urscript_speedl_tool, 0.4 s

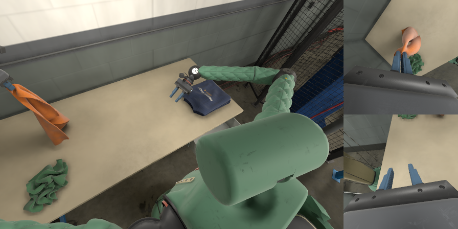R 85 771 660, -59 58 -57, -69 0 72, 40. L -639 538 471, -14 97 19, 89 21 -40, 4. Base. Camera 1828, 7 82 57, 100 -9 0

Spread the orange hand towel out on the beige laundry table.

speedl(in_tool([-0.002, -0.001, -0.002, 0.00, 0.00, 0.00]), a=5) # right
rq_move(162) # right
speedl(in_tool([0.053, 0.031, -0.061, 0.04, 0.03, 0.14]), a=5) # left
rq_move(255) # left
set_base([0.000, 0.000, 0.000])
